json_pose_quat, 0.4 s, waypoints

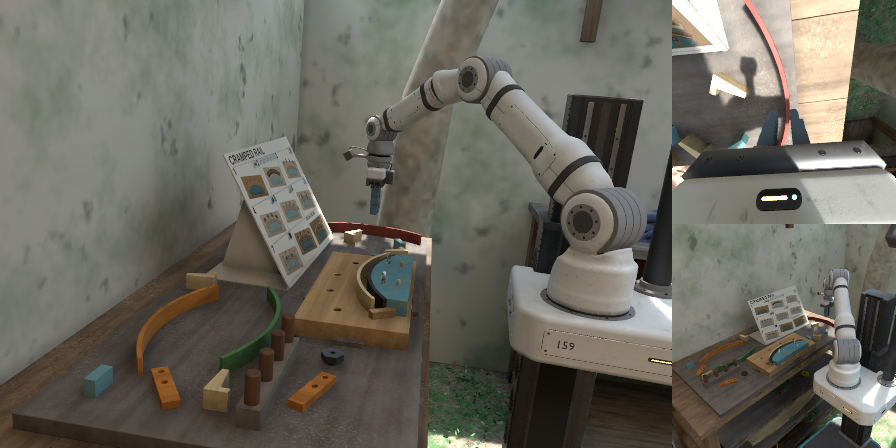R -394 -497 101, 0 0 -100, -100 -5 0, 17. Base. Camera 1165 -223 457, -94 -23 -25, -26 96 7
{"arm": {"position": [-0.394, -0.497, 0.101], "rotation": [0.001, -0.726, 0.687, -0.002], "gripper": 0.017}, "base": [0.000, 0.000, 0.000]}

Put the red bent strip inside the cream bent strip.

{"arm": {"position": [-0.399, -0.499, 0.089], "rotation": [-0.003, -0.726, 0.688, -0.001]}}
